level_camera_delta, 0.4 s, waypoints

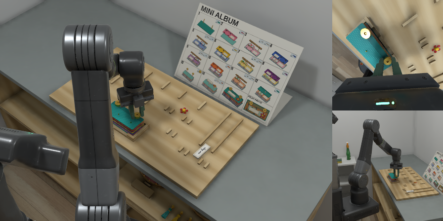R -103 1063 963, 1 100 0, 94 -1 35, 22. Camera 1145, 0 74 68, 100 0 0

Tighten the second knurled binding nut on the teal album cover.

R500501501501509500515
